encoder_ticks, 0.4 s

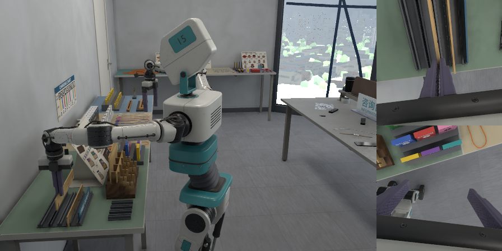R joints 129 60 -113 92 -71 101 -150, 450 -370 323, 0 0 -100, 0 -100 0, 128. L joints 106 59 -118 81 100 -77 -46, 506 420 135, 1 0 -100, -91 -42 -1, 4. Torso joints 392. Base. Camera -471 1466 864, 33 -89 -31, -94 -34 0
3517,2732,765,3097,1242,3198,342,128,3257,2721,703,2974,3191,1174,1525,4,392,0,0,2048

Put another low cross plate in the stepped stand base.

3518,2732,766,3096,1242,3199,342,128,3380,2717,729,3021,3230,1041,1575,0,391,0,0,2048
